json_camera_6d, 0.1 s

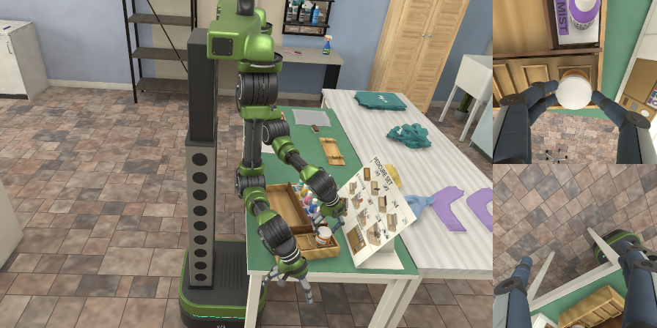R 130 398 1096, -7 83 56, -89 -31 35, 126, tips 0 -75 146, 12 74 147, -12 74 147. L 310 259 1361, -10 83 55, 99 5 11, 46, tips 0 32 145, 12 -32 146, -12 -32 146. Base. Camera 1866, 7 -83 -56
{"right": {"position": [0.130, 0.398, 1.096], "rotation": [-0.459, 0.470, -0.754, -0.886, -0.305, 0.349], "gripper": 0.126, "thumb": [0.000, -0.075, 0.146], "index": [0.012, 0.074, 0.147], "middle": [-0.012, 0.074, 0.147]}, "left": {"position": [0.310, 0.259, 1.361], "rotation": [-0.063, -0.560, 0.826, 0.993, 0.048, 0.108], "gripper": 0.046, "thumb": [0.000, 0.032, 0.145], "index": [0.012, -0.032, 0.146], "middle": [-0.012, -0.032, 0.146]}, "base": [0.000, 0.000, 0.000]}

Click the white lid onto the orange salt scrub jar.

{"right": {"position": [0.131, 0.398, 1.096], "rotation": [-0.459, 0.470, -0.754, -0.886, -0.305, 0.350], "gripper": 0.126, "thumb": [0.000, -0.075, 0.146], "index": [0.012, 0.074, 0.147], "middle": [-0.012, 0.074, 0.147]}, "left": {"position": [0.309, 0.263, 1.364], "rotation": [-0.063, -0.560, 0.826, 0.993, 0.047, 0.108], "gripper": 0.032, "thumb": [0.000, 0.003, 0.135], "index": [0.012, -0.008, 0.139], "middle": [-0.012, -0.007, 0.139]}, "base": [0.000, 0.000, 0.000]}
